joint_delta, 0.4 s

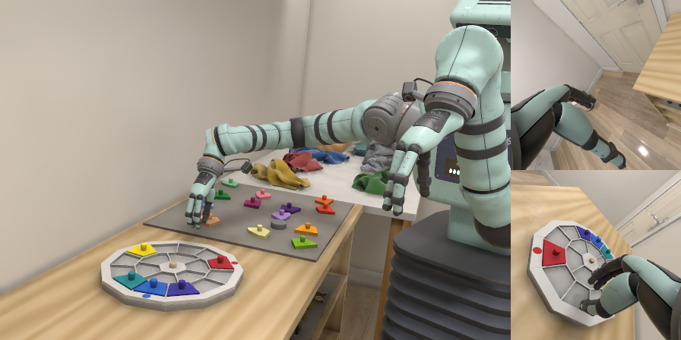R joints -17 70 23 104 101 -65 0, 387 -515 86, 2 0 -100, 97 26 2, 26, tips 12 20 105, 20 59 106, 5 59 105. L joints 78 -10 11 89 53 -161 80, 575 52 327, 0 0 -100, -100 0 0, 81, tips 13 10 103, 18 -89 104, 3 -89 105. Torso joints 235. Base. Camera 1188 305 504, -75 -62 -24, -65 75 8

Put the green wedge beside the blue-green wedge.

R295402691506505504484501t500499500i500500500m500500500 L499503497499500504500500 B500500500
